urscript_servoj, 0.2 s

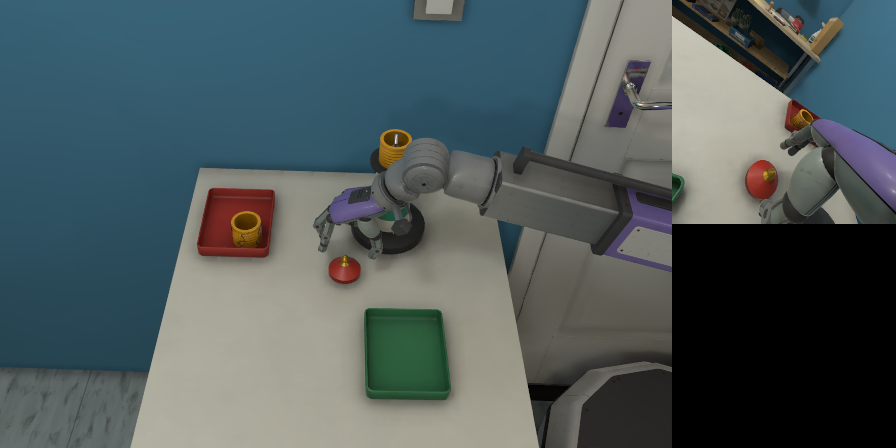R joints 17 103 168 -6 -66 9, 762 -219 70, 0 0 -100, 90 -43 0, 71, tips 15 5 122, 24 90 123, 6 91 123, -9 31 78, -18 32 70. Torso joints 427. Camera 950 588 970, -14 -69 -71, -98 18 2
servoj([0.2959, 1.7951, 0.168, -0.1006, -1.1556, 0.1582])
rq_move(61)
set_thumb([0.015, 0.005, 0.122])
set_index([0.024, 0.090, 0.123])
set_middle([0.006, 0.091, 0.123])
set_ring([-0.009, 0.031, 0.078])
set_little([-0.018, 0.032, 0.070])
set_torso([0.427])

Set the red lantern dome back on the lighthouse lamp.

servoj([0.2962, 1.7827, 0.168, -0.1009, -1.1434, 0.1596])
set_ring([-0.009, 0.031, 0.077])
